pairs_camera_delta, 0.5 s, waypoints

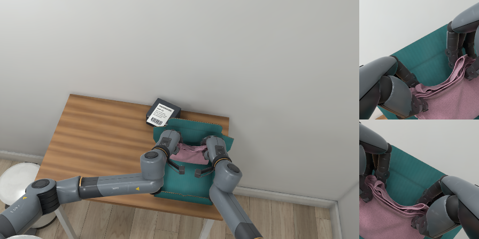R 91 110 1311, -27 18 95, 7 -98 21, 3, tips 17 39 123, 24 58 124, 6 58 125, -13 52 121. L -5 96 1314, 22 26 94, -21 95 -22, 2, tips 16 -34 125, 24 -53 126, 6 -52 125, -13 -48 121. Base. Camera 1323, 8 -59 -81

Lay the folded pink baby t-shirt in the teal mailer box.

R: position x=-4 y=+38 z=+79 rotation rx=-1.1 ry=+0.3 rz=+0.2 grip=-3 thumb thumb_x=+4 thumb_y=+25 thumb_z=-11 index index_x=-1 index_y=-15 index_z=-6 middle middle_x=+0 middle_y=-10 middle_z=-4 ring ring_x=+0 ring_y=+0 ring_z=+0 | L: position x=-5 y=+38 z=+79 rotation rx=-1.2 ry=+0.0 rz=-0.3 grip=-2 thumb thumb_x=+5 thumb_y=-34 thumb_z=-15 index index_x=-2 index_y=+18 index_z=-8 middle middle_x=+0 middle_y=+11 middle_z=-6 ring ring_x=+0 ring_y=+0 ring_z=+0 | base forward=+0 left=+0 turn_left=+0.0
